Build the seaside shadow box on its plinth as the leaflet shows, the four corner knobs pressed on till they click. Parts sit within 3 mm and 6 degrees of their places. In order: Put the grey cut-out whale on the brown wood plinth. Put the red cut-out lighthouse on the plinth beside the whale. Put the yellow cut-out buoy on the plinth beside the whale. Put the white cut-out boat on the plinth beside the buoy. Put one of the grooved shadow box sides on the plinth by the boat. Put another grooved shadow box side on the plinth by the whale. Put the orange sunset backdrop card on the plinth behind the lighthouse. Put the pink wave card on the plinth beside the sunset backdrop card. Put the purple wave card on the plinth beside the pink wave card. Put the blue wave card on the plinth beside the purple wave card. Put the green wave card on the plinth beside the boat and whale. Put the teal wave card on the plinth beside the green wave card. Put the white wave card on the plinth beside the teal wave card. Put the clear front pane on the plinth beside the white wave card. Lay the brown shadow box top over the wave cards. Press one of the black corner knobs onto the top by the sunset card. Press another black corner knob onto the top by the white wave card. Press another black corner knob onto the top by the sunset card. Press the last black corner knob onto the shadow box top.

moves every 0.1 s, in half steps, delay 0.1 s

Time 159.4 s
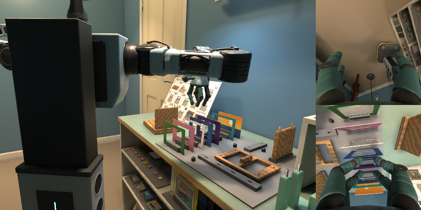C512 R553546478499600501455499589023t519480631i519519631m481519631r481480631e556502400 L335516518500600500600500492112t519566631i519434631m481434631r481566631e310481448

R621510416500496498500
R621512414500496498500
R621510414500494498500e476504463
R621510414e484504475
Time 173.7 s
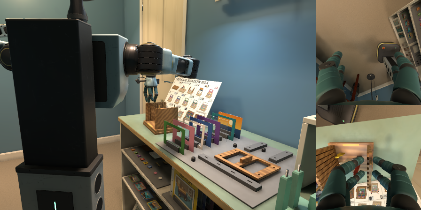C512 R491553545500600501462499592019t519482631i519517631m481517631r481483631e535506482 L335516518500600500600500492112t519566631i519434631m481434631r481566631e310481448

R559444479500524500500
R582470472500532500500
R599492467498540500500
R610508462498544500500
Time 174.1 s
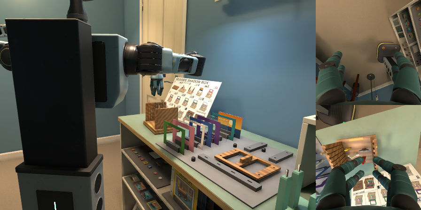C512 R501544542500600502475498597020t519482631i519518631m481518631r481482631e540502478 L334516518501600500600499492112t519566631i519434631m481434631r481566631e310481448

R614516461498546500500e553500433
R616516461500546500500e551496430
R616518461500546500500
R618518460500548498500
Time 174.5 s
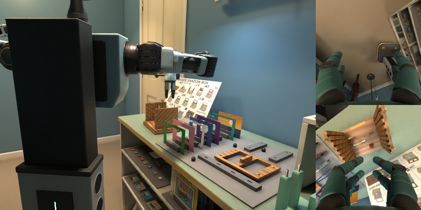C512 R520547535500600501502499600020t519482631i519518631m481518631r481482631e550502467 L335516518501600500600499492112t519566631i519434631m481434631r481566631e310481448

R616518461498548500500
R616518461498548500500
R616518459498546500500
R616518461500546498500
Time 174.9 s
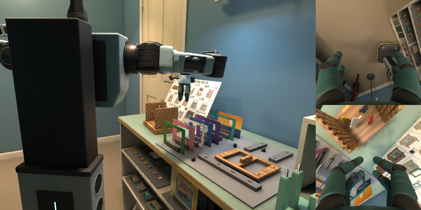C512 R543551528499600500534500594020t519482631i519518631m481518631r481482631e557502453 L335516518501600500600499492112t519566631i519434631m481434631r481566631e310481448

R616518459500546498500
R616518461500548498500
R614518461500548498500
R614520461500546498500
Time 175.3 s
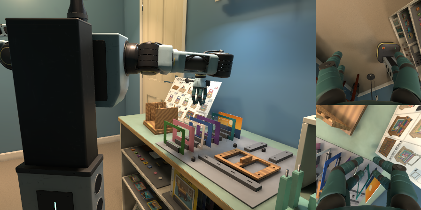C512 R560554522500600500556500583020t519482631i519518631m481518631r481482631e559501446 L335516518500600500600500492112t519566631i519434631m481434631r481566631e310481448

R614520461500546500500
R608520461500544500500
R599518465500540498500
R580514472500534498500
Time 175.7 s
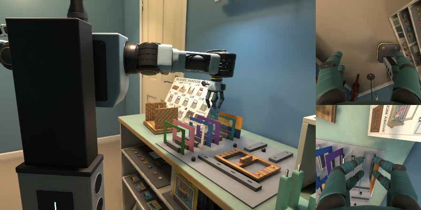C512 R580557516499600500576501565020t519482631i519518631m481518631r481482631e560501442 L335516518500600500600500492112t519566631i519434631m481434631r481566631e310481448

R561512479501526498500
R538508486501516498500
R520504491
hold
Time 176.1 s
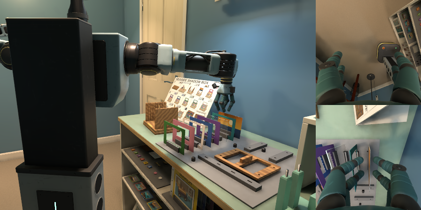C512 R590560513500600500585500553020t519482631i519518631m481518631r481482631e560502442 L335516518500600500600500492112t519566631i519434631m481434631r481566631e310481448

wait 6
R498498499
hold
hold
R496504499
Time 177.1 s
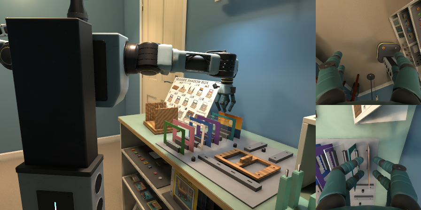C512 R590560513500600500585500553020t519482631i519518631m481518631r481482631e560502442 L335516518500600500600500492112t519566631i519434631m481434631r481566631e310481448

R494512500
R492524500
R494530500498502500500
R496528499
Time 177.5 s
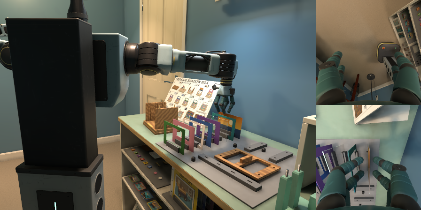C512 R589563513500600500585500553020t519482631i519518631m481518631r481482631e560502442 L335516518500600500600500492112t519566631i519434631m481434631r481566631e310481448

R498520499
R498512499
hold
hold
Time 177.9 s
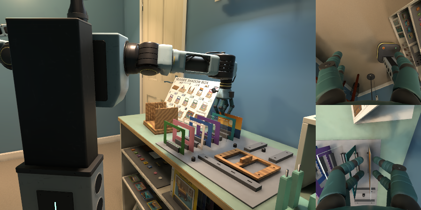C512 R589566513500600499585501552020t519482631i519518631m481518631r481482631e560503443 L335516518500600500600500492112t519566631i519434631m481434631r481566631e310481448

hold
Rt500505500i500495500m500495500r500504500
hold
Rt500505500i500495500m500495500r500505500
Rt500505500i500495500m500495500r500505500
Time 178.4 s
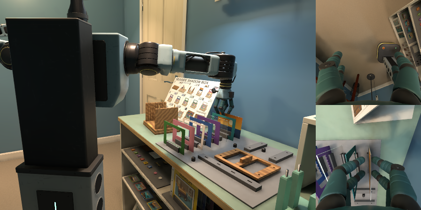C512 R589566513500600499585500552012t519486631i519514631m481514631r481485631e560503443 L335516518500600500600500492112t519566631i519434631m481434631r481566631e310481448

Rt500505500i500495500m500495500r500505500
Rt500505500i500495500m500495500r500505500
Rt500505500i500495500m500495500r500505500
Rt500505500i500495500m500495500r500505500
